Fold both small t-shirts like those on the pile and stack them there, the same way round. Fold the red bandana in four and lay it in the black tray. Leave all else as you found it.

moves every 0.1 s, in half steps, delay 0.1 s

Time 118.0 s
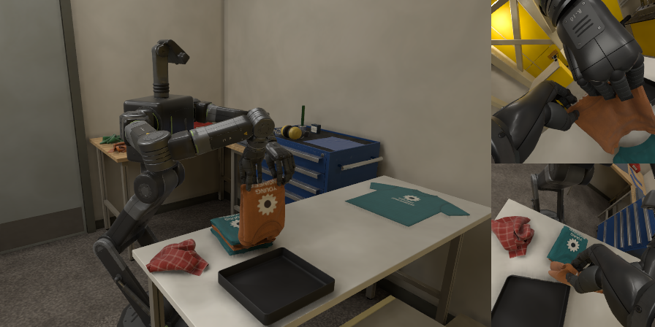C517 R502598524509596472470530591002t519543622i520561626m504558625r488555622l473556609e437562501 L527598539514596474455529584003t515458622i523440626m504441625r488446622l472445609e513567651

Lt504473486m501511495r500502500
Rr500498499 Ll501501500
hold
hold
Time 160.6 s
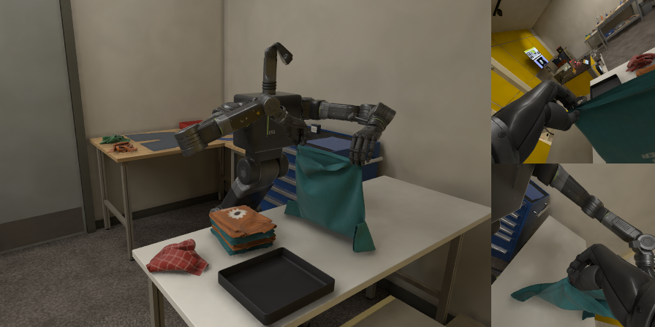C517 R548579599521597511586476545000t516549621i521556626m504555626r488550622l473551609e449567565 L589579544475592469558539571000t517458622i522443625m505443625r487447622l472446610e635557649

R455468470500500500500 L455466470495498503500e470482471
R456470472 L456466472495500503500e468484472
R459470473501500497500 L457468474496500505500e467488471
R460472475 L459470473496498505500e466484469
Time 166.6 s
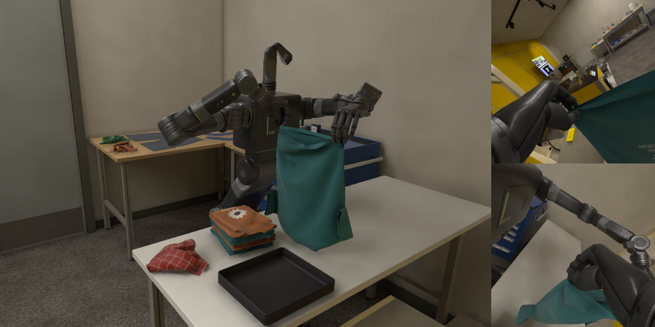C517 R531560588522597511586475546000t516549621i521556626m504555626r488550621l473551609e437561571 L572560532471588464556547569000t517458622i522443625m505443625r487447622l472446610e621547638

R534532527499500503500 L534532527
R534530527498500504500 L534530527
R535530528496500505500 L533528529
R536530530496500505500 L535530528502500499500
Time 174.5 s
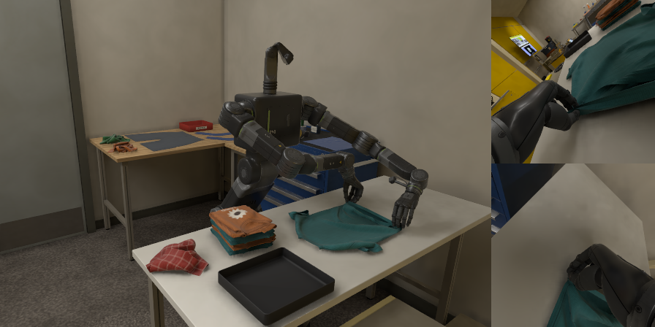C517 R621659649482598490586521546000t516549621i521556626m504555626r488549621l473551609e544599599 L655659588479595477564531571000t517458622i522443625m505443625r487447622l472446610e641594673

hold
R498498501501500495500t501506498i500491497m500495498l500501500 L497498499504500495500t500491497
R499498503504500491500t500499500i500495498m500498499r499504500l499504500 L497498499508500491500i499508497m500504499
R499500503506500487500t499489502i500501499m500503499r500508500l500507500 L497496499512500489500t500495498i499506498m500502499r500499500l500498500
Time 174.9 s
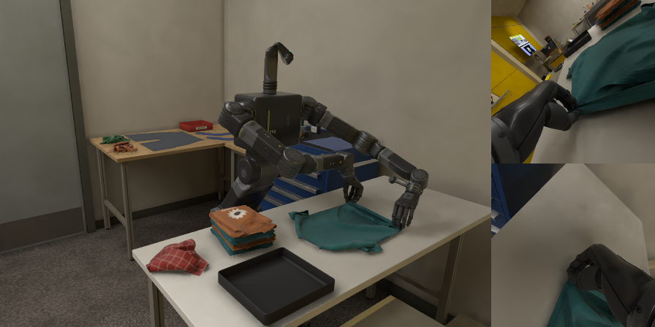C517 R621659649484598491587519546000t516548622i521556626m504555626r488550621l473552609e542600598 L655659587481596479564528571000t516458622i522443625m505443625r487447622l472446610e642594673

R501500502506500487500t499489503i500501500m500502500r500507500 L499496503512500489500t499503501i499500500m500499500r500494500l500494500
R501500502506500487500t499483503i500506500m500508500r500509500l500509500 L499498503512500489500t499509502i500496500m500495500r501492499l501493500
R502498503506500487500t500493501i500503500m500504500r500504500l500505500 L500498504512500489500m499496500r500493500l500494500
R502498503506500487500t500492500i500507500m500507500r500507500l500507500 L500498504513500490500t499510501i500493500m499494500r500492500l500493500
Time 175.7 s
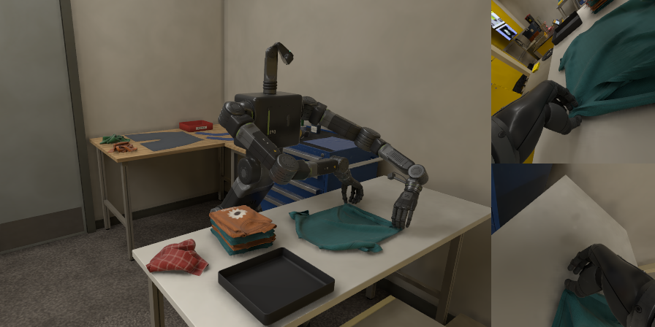C517 R623659650501600500588499547021t515529624i521565625m504565625r488565621l473568609e536606595 L656659589496600495567506574022t515471624i521435625m504435625r487434622l473432610e644589672

R506500506503500494500 L506500506508500493500
R509500508501500495500 L508498507506500494500
R510498510501500495500 L510500510506500494500e504488495
R510498510501500495500 L513498511506500494500
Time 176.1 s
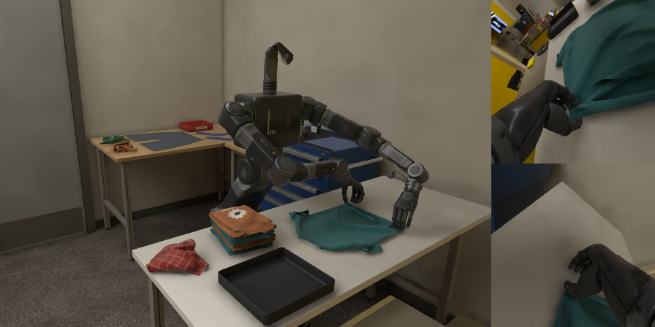C517 R625660651505600503588494547026t515526624i521567625m504567625r488568621l473570609e536607596 L658659590500600500567500574026t515473624i521433625m504433625r487432622l472430610e644587671

R511498512502500496500 L514498513508500493500
R516498516502500496500 L516498512508500493500
R519500517 L518500515508500493500
R519500517501500497500 L524500518504500495500
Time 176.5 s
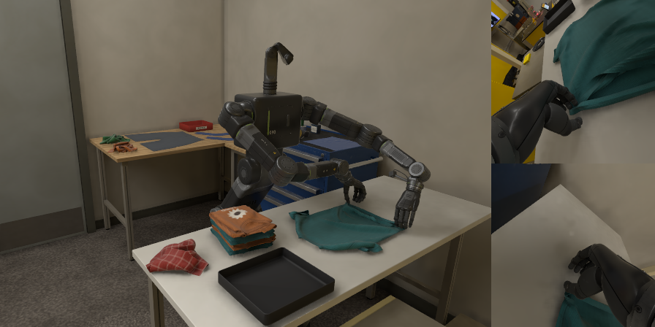C517 R628660654508600504588491547026t515526624i521567625m504567625r488568621l473570609e538607599 L662660593505600505567493574026t515473624i521433625m504433625r487432622l472430610e645586670

R517498513501500497500i500501500m500501500 L530498520502500496500
R509496508 L534498522
R505494504t500499500i500501500r500501500l500501500 L531498522502500499500
R499490503498500501500 L523498519
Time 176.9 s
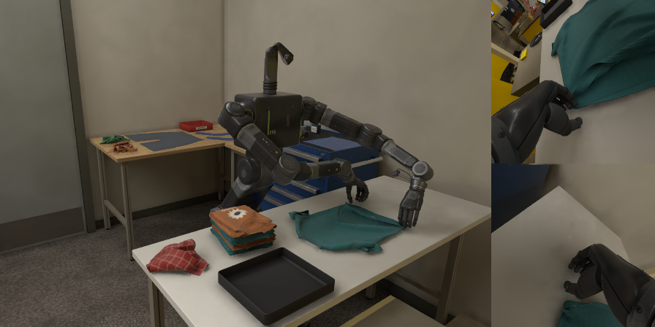C517 R632660656509599505588490547027t515526624i521568625m504568625r488568621l473570609e540607602 L668660597507600507567491574026t515473624i521433625m504433625r487432622l472430610e644585670

R497486499t500499500i500501500m500501500r500501500l500501500 L512496516t500501500i500499500m500499500r500499500l500499500
R497480499499500503500r500501500l500501500 L504490511
R497478499499500503500t500499500i500501500m500501500r500501500l500501500 L498484508498500501500t500502500m500498500r500498500l500499500
R496474500499500503500 L494474506497500502500i500499500r500499500
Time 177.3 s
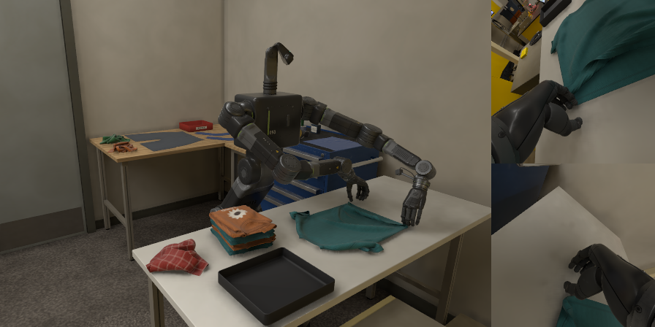C517 R632657656507600504588492547029t515525624i521569625m504569625r487569621l473571609e541605601 L671659599507600507567490574027t515474624i521432625m504432625r487431622l472429610e645585672

R496474500499500503500t500498500i500501500m500501500r500501500l500501500e509482492 L495468507497500502500t500502500i500499500r500499500l500498500
R495472499 L493464504497500502500i500499500m500499500
R495472499498500501500i500501500m500501500r500501500l500501500 L493464504i500499500r500499500
R496472498498500501500 L492464502498500504500i500499500
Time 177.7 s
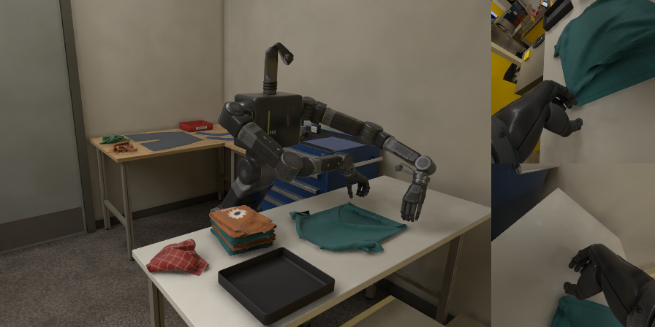C517 R631653656506600504588493547031t514524624i521570625m504570625r487570622l473572609e542603600 L670655600505600505567493574030t515476624i521431625m504431625r487430622l472428610e648583676

R496476498 L492468502
R496486500499500503500 L494480501
hold
hold
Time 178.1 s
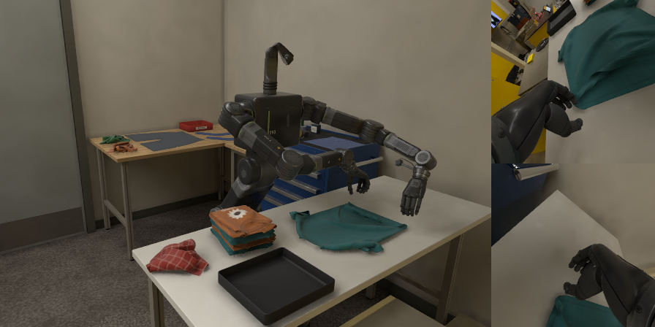C517 R631649656504600503588495547032t514523624i521570625m504570625r487571622l473573609e543601599 L669649601504600504567495574031t515476624i521430625m504430625r487429622l472427610e649581679

hold
R489496488 L483498498e503492505
R480496473498500501500 L470498496501502497500
R473498460498500504500 L459496496
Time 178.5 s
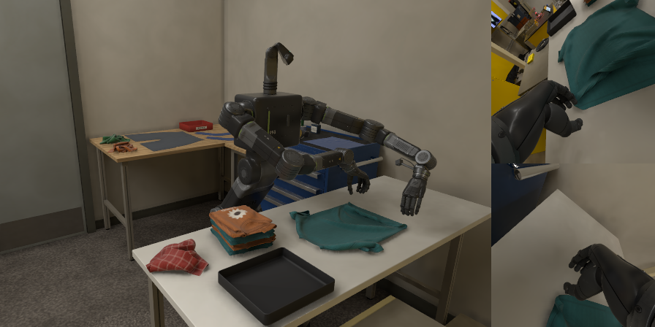C517 R630649654504600502588495547032t514523624i521570625m504570625r487571622l473573609e541601597 L668649600503600504567494574031t515476624i521430625m504430625r487429622l472427610e650580680

R471498457497498506500 L453498495502504496500
R467498454497498506500 L450498494
R464498449497500506500 L447498491503504498500
R460498447497500506500 L446498490503502498500
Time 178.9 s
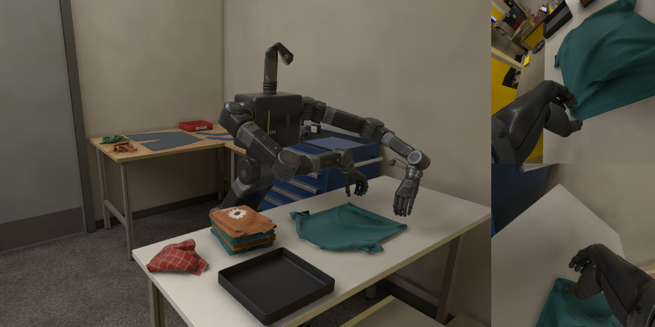C517 R624649645500600500588500548032t514523624i521570625m504570625r487571622l473573609e536600590 L659649599506600505568492573031t515476624i521430625m504430625r487429622l472427610e651580682

R459498445495498507500 L442498487502504496500
R455498443495498507500 L441498485502504496500
R455498443495498507500 L441496485502504496500
R452500440496498509500e464482461 L440496484503504498500e496492481
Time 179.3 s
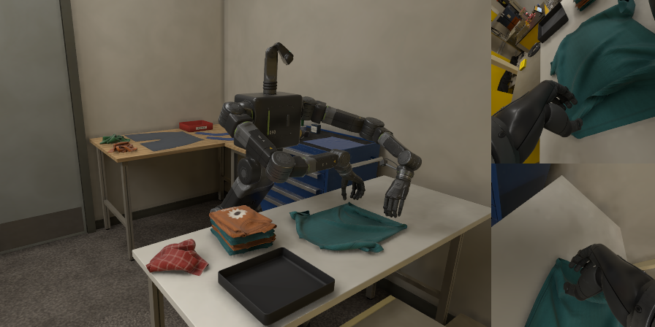C517 R616649634496600497587505548032t514523624i521570625m504570625r487571622l473573609e529598582 L649649597508599508570489571031t515476624i521430625m504430625r487429622l472427610e650579681

R452498440496498509500 L439496482502504496500
R450498441496498509500 L438498480504504495500
R448500442496500509500 L438500480504504495500
R449500444495500507500 L438498480503504498500
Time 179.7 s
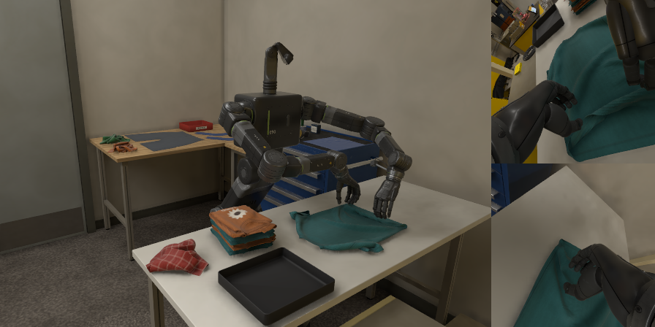C517 R607649622490599494586512549032t514523624i521570625m504570625r487571622l473573609e521595575 L637649593511599510572485568031t515476624i521430625m504430625r487429622l472427610e649578676

R448500442495498507500 L440498479503504498500
R446500441497498506500 L439500478
R442500439 L438502473501502497500e485498465
R438504436 L438504469e482498460
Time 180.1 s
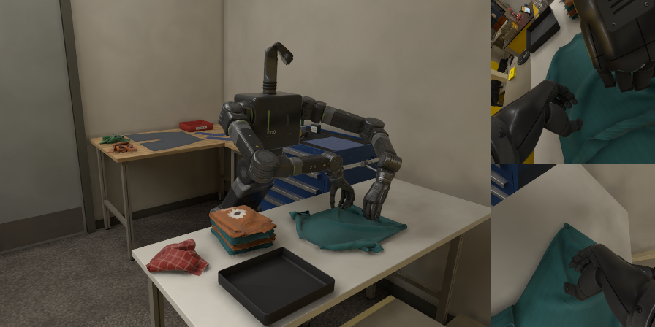C517 R596650610485599492585517549032t514523624i521570625m504570625r487571622l473573609e511594569 L625650588513599512573483566031t515476624i521430625m504430625r487429622l472427610e646578670

R437506439 L439506466e478502457
R445510449 L451512471e477510465
R457512460 L464514477e480514473
R473516476 L481518488e485512481
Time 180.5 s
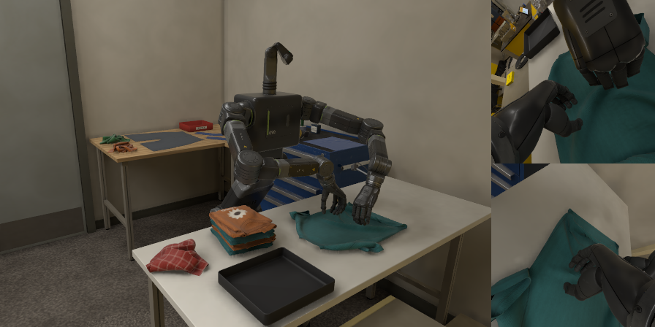C517 R585652598485599492585517549032t514523624i521570625m504570625r487571622l473573609e498593565 L615652582514598512573482566031t515476624i521430625m504430625r487429622l472427610e642579663

R487520489 L491522496
R497532499 L501530502
R503538505 L504534507
R510526510 L510522510
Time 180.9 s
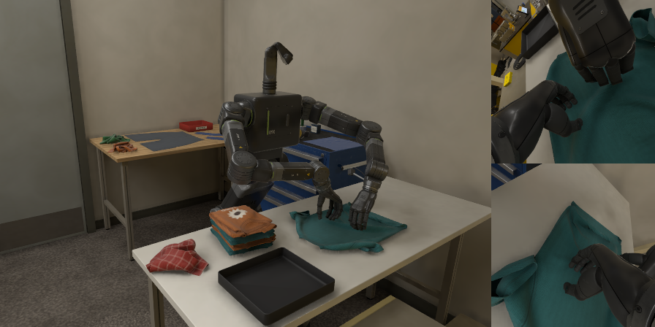C517 R582657596485599492585517549032t514523624i521570625m504570625r487571622l473573609e496595566 L613657581513598512573482566031t515476624i521430625m504430625r487429622l472427610e640583662

R517510513 L514506513
R519500517 L518498515
R520498519 L519498517
R522498518 L521498516
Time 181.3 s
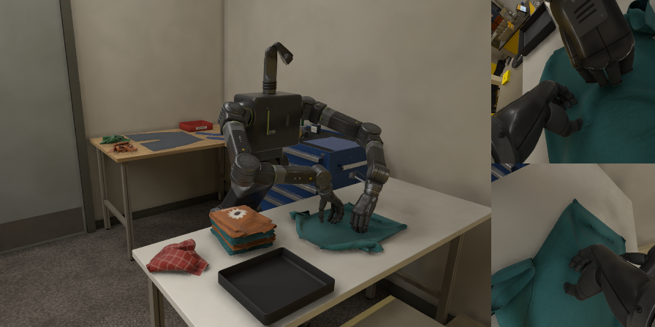C517 R586659598485599492585517549032t514523624i521570625m504570625r487571622l473573609e500597567 L616659583513598512573482566031t515476624i521430625m504430625r487429622l472427610e642583664

R524498518 L522498518
R525498520 L523498519
R526498522e532498507 L524498521
R526498522 L526498522
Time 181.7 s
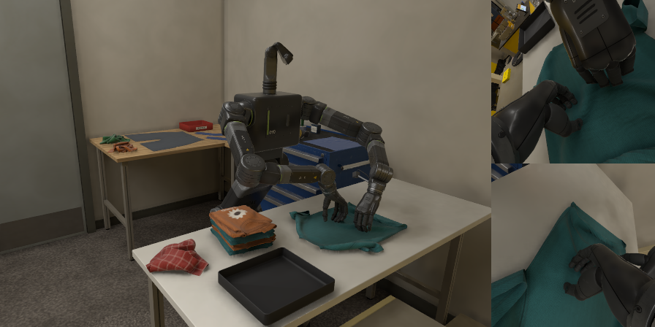C517 R591659602485599492585517549032t514523624i521570625m504570625r487571622l473573609e506597569 L621659587513598512573482566031t515476624i521430625m504430625r487429622l472427610e644583668

R529498523 L526498522e512494516
R530496524 L529496523
R530496524 L529496523
R533498525 L529498523
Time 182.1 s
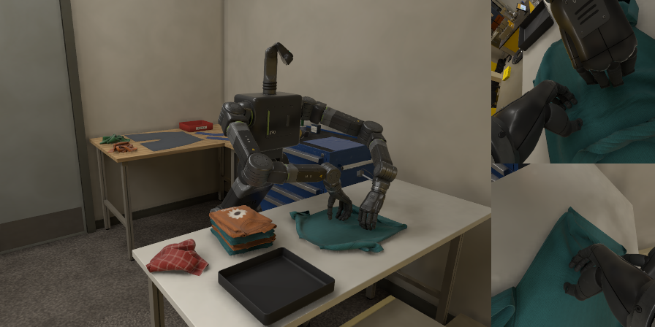C517 R597660607485599492585517549032t514523624i521570625m504570625r487571622l473573609e513598572 L627659591513598511573482566031t515476624i521430625m504430625r487429622l472427610e647582672

R533498525 L530498524
R531498526 L530498524
R533498525 L531498526
R534498527 L530498524
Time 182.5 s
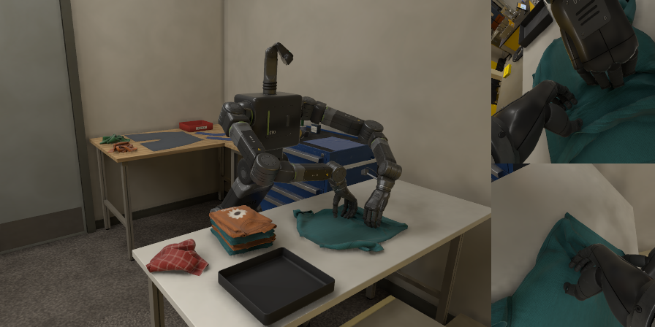C517 R604660611485599492585517549032t514523624i521570625m504570625r487571622l473573609e520598576 L633659595513598512573482566031t515476624i521430625m504430625r487429622l472427610e648582677

R535496528 L532496523
R535496528 L533496525
R534498527 L532498528
R537498527 L535498528e508492518
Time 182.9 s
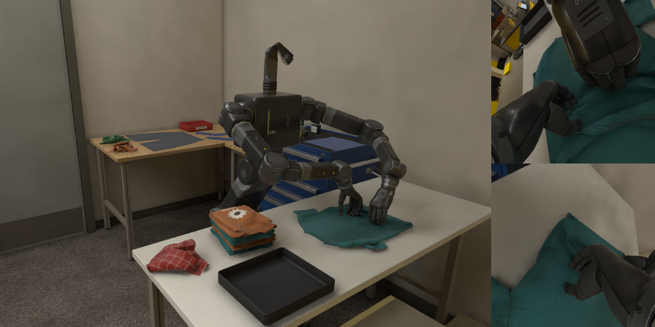C517 R610659616485599492585517549032t514523624i521570625m504570625r487571622l473573609e526598580 L639659600513598511573483566031t515476624i521430625m504430625r487429622l472427610e650582681

R538498529 L537498527
R541498532 L539496528500500500500
R541498532 L537498532
R542496533 L536498530
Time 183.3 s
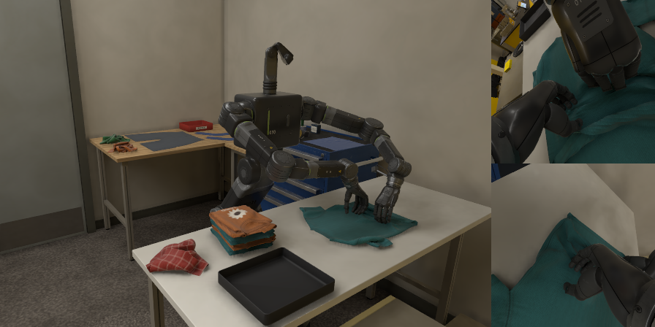C517 R620660623485598492585517549032t514523624i521570625m504570625r487571622l473573609e536598588 L648659606513598511573483566031t515476624i521430625m504430625r487429622l472427610e651581686

R540496533 L538498529
R539498531 L537496527
R535498528e539488540 L534496527
R531498526 L529498523
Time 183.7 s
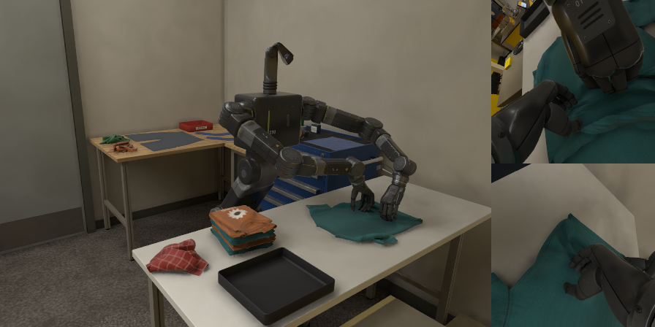C517 R628660629485598492585517549032t514523624i521570625m504570625r487571622l473573609e543597596 L655659612513598511573483566031t515476624i521430625m504430625r487429622l472427610e652581690

R529496523 L525498520
R524498518 L522498518
R521496516 L518496515
R515496514 L511496512
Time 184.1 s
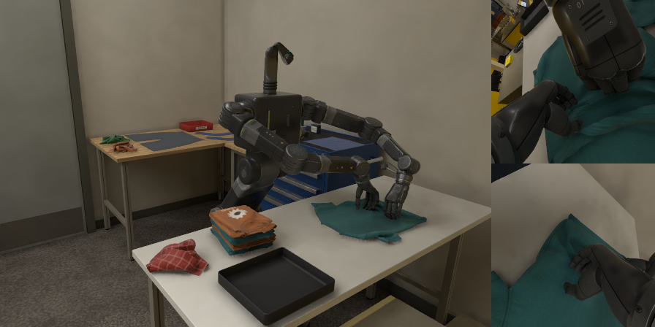C517 R634660633485598492585517549032t514523624i521570625m504570625r487571622l473573609e548595602 L661659616513598511573483566031t515476624i521430625m504430625r487429622l472427610e652581692

R511494512 L508492509
R507488508 L507486508
R506480506 L506476506
R504472502 L503470505
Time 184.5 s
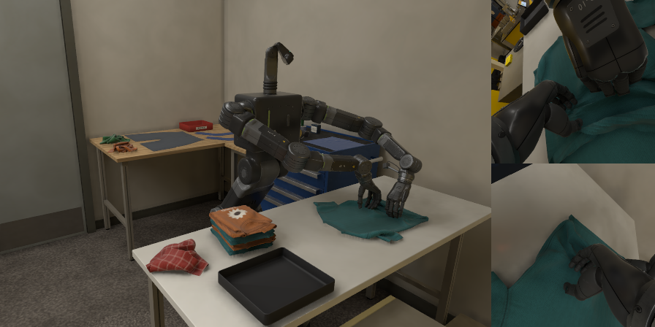C517 R636659635485599492585517550032t514523624i521570625m504570625r487571622l473573609e550594605 L663658617513598512573483566031t515476624i521430625m504430625r487429622l472427610e653581694

R502466503 L502466503e506480506
R500464504 L501466502
R499468503 L500470500
R498480501 L497482502
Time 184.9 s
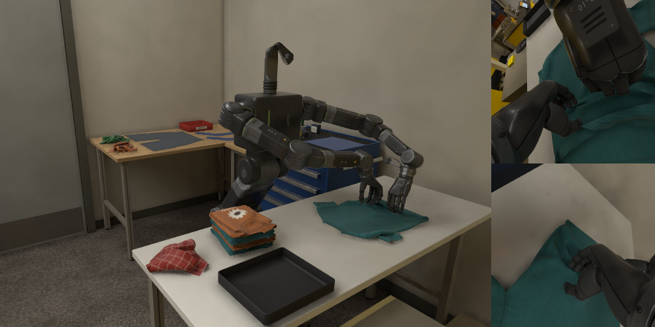C517 R638652636485599492585517549032t514523624i521570625m504570625r487571622l473573609e551591604 L664652618513598512573483566031t515476624i521430625m504430625r487429622l472427610e654577695

hold
L498496501
hold
hold
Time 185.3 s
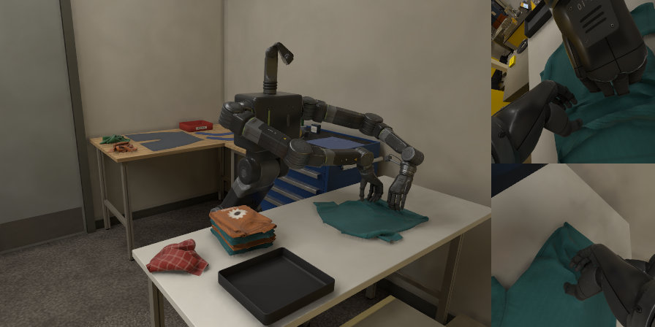C517 R638651636485599492585517549032t514523624i521570625m504570625r487571622l473573609e551591604 L664651618513598512573483566031t515476624i521430625m504430625r487429622l472427610e654576695

R486496492499502498500 L489498504
R477496483501504497500 L482498508
R467498475502506496500 L477498513
R466498473503506494500 L476496511
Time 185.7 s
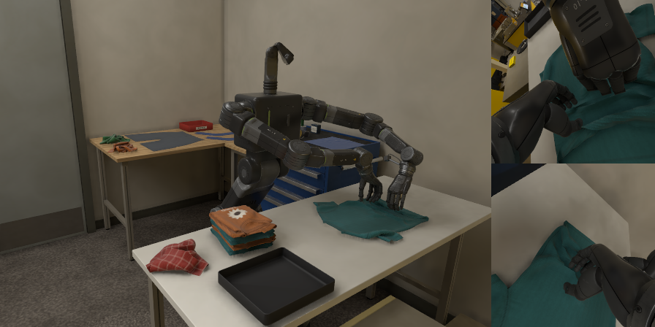C517 R635651634486599492586516548032t514523624i521570625m504570625r487571622l473573609e547592599 L662651619513598512573483566031t515476624i521430625m504430625r487429622l472427610e654576697

R462500471503506494500e463508452 L475498512
R462500471503506494500 L475498512
R459500466503508494500 L473498513
R459500464503508494500 L473496513
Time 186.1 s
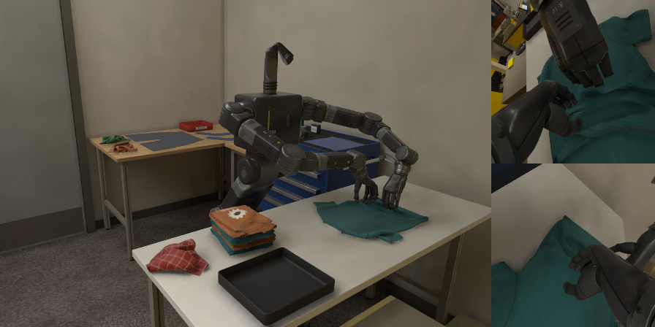C517 R629651628490599495589511544032t514523624i521570625m504570625r487571622l473573609e539594589 L658651621513598512573482566031t515476624i521430625m504430625r487429622l472427610e655576701

R458500462503510494500 L470498512
R458500462503510494500 L472498511
R457500460503508494500 L474498510
R457502460503508494500 L474500510
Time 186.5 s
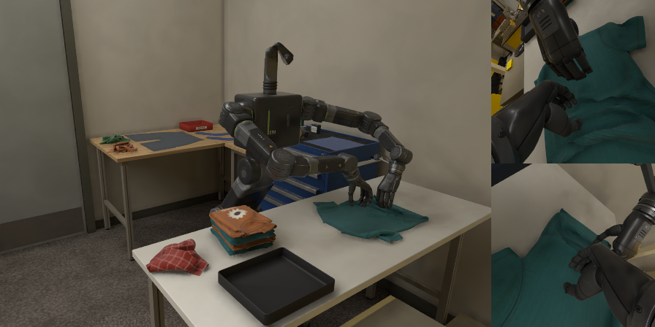C517 R621651621495600497592506539032t514523624i521570625m504570625r487571622l473573609e528597581 L653651624513598512573482566031t515476624i521430625m504430625r487429622l472427610e655576704

R456504456502508496500 L474500510
R455506454502508496500 L474502510
R457508453501508497500 L474508508
R458510455501508497500 L474514508
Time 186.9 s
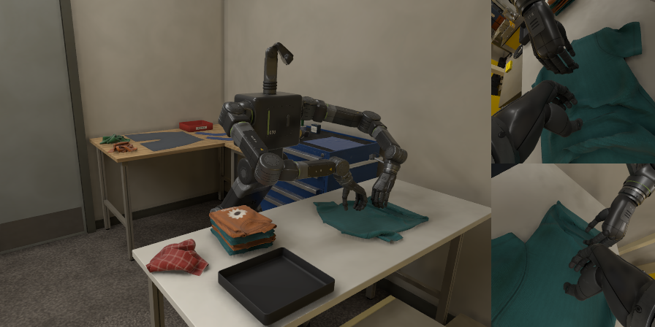C517 R613653612498600499594502534032t514523624i521570625m504570625r487571622l473573609e517599575 L648651626513598512573482566031t515476624i521430625m504430625r487429622l472427610e655576706

R464512461501508497500 L481518506e500500500
R470516469501506497500 L487518505
R480520481501506497500 L492518502
R487522489e487506498 L495520503
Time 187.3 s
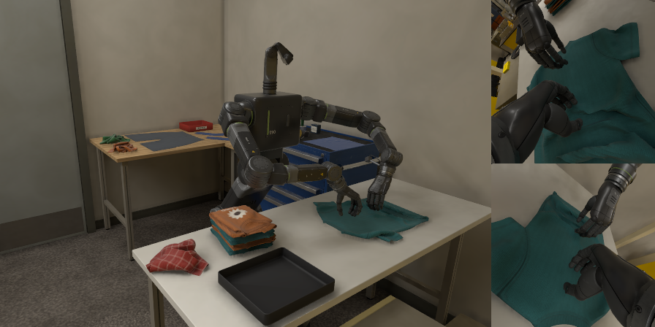C517 R606656604500600500596500529032t514523624i521570625m504570625r487571622l473573609e509601572 L645655627513598512573482566031t515476624i521430625m504430625r487429622l472427610e654576706

R493526495 L498518501
R495530496 L503514501
R496522500 L507508505
L513502511
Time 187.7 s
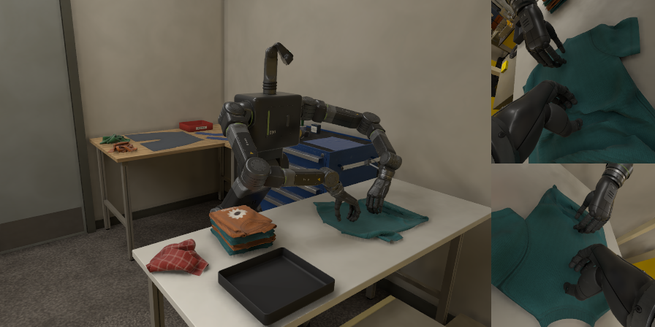C517 R606661603501600500596499528032t514523624i521570625m504570625r487571622l473573609e508603573 L645659627513598512573483566031t515476624i521430625m504430625r487429622l472427610e654578706

Rt501500500 L516498516
L518498515
Ri499500500 L521498516
L523498517
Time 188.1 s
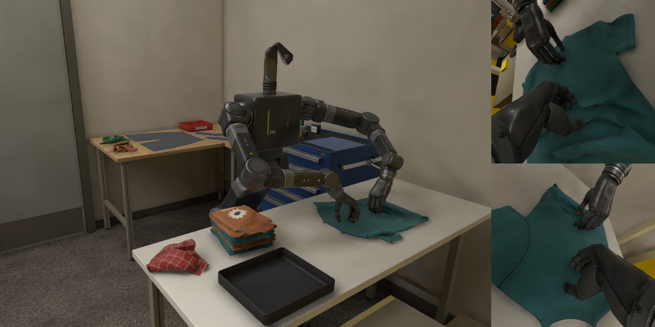C517 R605661603501600500596500528032t514523624i521570625m504570625r487571622l473573609e508603573 L649659630513598511573483566031t515476624i521430625m504430625r487429622l472427610e654578708

L524496518
Rm501501500 L525498520
L526498522
L526498522
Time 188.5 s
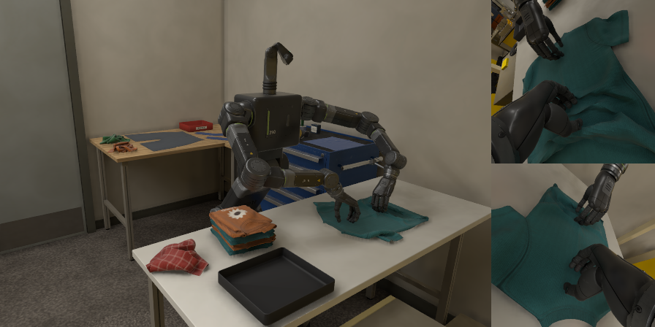C517 R605661603500600500596500528032t514523624i520570625m504570625r487571622l473573609e508603573 L654659633513598511573483566031t515476624i521430625m504430625r487429622l472427610e654578711

L526496522
Rt502500501 L529498523
Ri501501501 L530498524
L530498524
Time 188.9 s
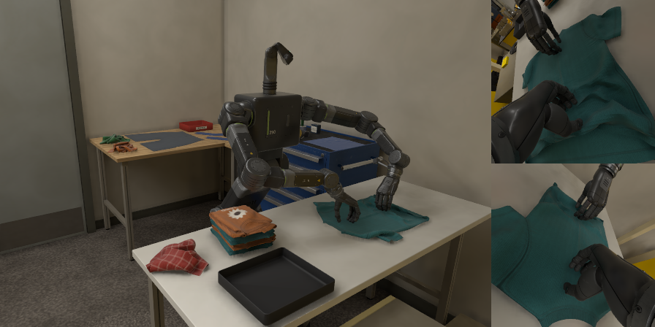C517 R605661603500600500596500528032t514523624i521570625m505571625r487571622l473573609e508602573 L660660638513598511573483566031t515476624i521430625m504430625r487429622l472427610e654577714

Rm499500501 L533498525
Rt502500500 L533498525e501492506
Ri500501500 L537498527
L538496529
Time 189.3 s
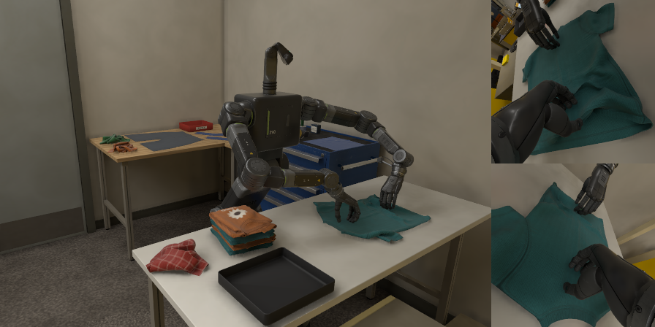C517 R605661603500600500596500528032t515523625i521570626m504570626r487571622l473573609e508602573 L667660643513598512573483566031t515476624i521430625m504430625r487429622l472427610e654576715

L538498529
Ri500501500m500500499 L539498531
Ri500501499 L539498528
L537498527
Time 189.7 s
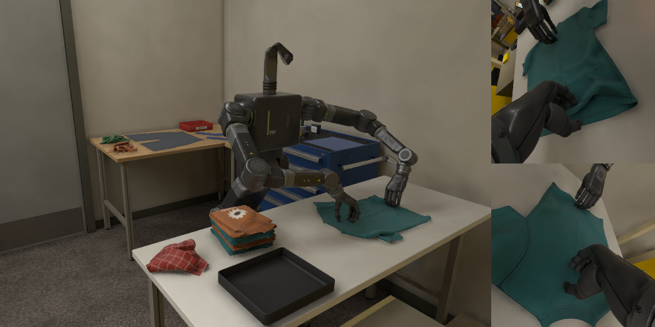C517 R605661603501600500596500528032t515524625i521570626m504570625r487571622l473573609e508603573 L675660649513598511573483566031t515476624i521430625m504430625r487429622l472427610e653576717

L532498523
L529498523
Rt501499500i500499501 L523496519
Rm500500501 L518496515
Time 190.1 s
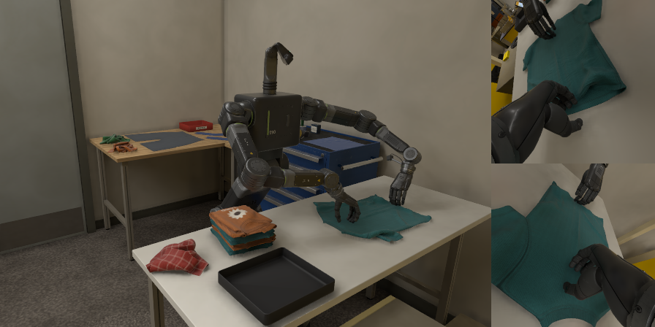C517 R605661603500600500596500528032t515524625i521571625m504570625r487571622l473573609e508602573 L682660654513598511573483566031t515476624i521430625m504430625r487429622l472427610e653577717

L513496511
L508494507
L506486506
L505476504
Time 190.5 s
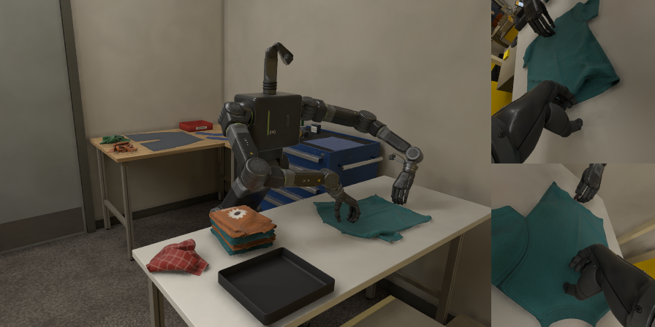C517 R606661603501600500596500528032t515523624i521570626m504570625r487571622l473573609e508603573 L685659656513598512573483566031t515476624i521430625m504430625r487429622l472427610e653577717

L502468503
Ri500501500 L501466502
Ri500501499 L499466503
L498470501
